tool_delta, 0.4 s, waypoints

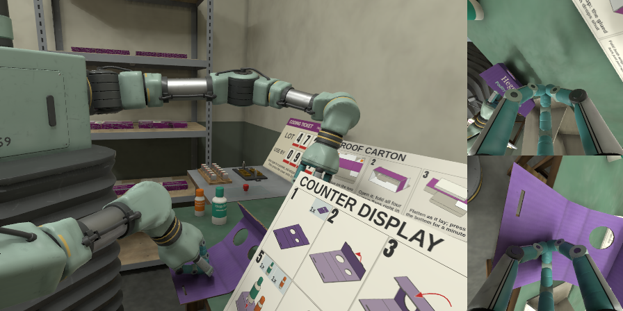R -57 397 592, 39 80 45, 87 -48 11, 0, tips 0 -3 144, 8 6 146, -6 7 145. L 182 270 689, -32 94 -11, 89 34 30, 0, tips 0 8 146, 7 -3 145, -7 -3 145. Base. Camera 413, 1 22 98, 100 -3 0

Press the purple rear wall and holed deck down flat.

R498525520500500500500t500506497i493495495m505493497 L500500501500500500500t500496499i494502497m506502497 B500500500
